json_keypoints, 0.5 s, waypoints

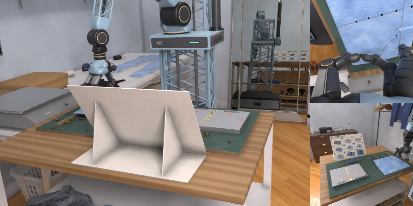R 559 -204 78, 2 -1 -100, 96 -26 2, 4, tips 0 -16 158, 30 108 169, 0 12 161, -30 107 169. Base. Camera 1952 777 520, -86 -43 -29, -43 90 -7
{"arm": {"points": [557.1, -203.3, 197.5, 547.3, -200.9, 77.3, 570.9, -207.3, 77.8], "thumb": [0.0, -15.6, 157.9], "index": [30.3, 107.5, 169.4], "middle": [0.0, 12.1, 160.6], "ring": [-30.3, 107.1, 169.3]}, "base": [0.0, 0.0, 0.000]}

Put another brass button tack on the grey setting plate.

{"arm": {"points": [591.1, -61.8, 199.4, 585.1, -59.2, 79.1, 605.4, -64.8, 79.8], "thumb": [0.0, -14.7, 156.8], "index": [30.3, 113.5, 165.3], "middle": [0.0, 9.1, 159.3], "ring": [-30.3, 113.2, 165.3]}, "base": [0.1, 0.0, 0.000]}
